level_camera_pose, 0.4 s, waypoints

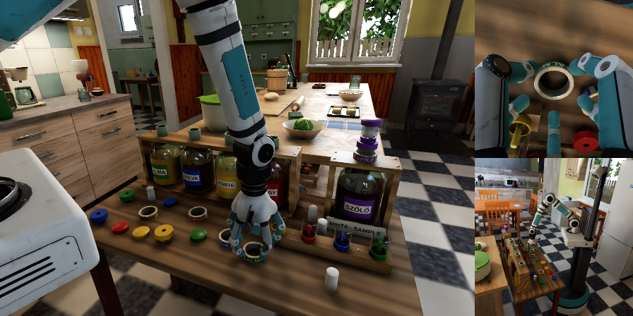R 27 448 502, 0 100 0, -41 0 91, 69, tips 0 -42 147, 41 -14 146, 25 34 146, -25 35 146, -41 -13 146. Base. Camera 491, -1 40 92, 100 3 0
R507612375500600500459500591069t500500500i500500500m500500500r500500500l500500500 B500500500

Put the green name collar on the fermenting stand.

R507618375500600500459500591055t500508500i494502500m495494500r504494500l506501500
